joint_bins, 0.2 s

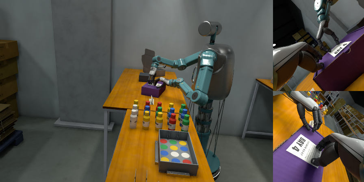R joints 58 0 -49 68 62 -76 -38, 502 70 91, 1 0 -100, 10 99 0, 39, tips 14 19 124, 21 74 125, 4 74 125. L joints 0 39 -40 131 -41 -49 68, 431 156 93, 66 -9 -74, -73 11 -67, 12, tips 16 -36 122, 21 -63 125, 4 -63 125. Torso joints 376. Base. Camera -8 1818 658, 33 -88 -34, -93 -37 6

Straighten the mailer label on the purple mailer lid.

122 132 126 145 125 126 138 33 129 139 125 128 121 126 128 124 127 128 128 128 128 128 128 128 55 127 130 129 128 128 128 128 128 128 128 128 128 128
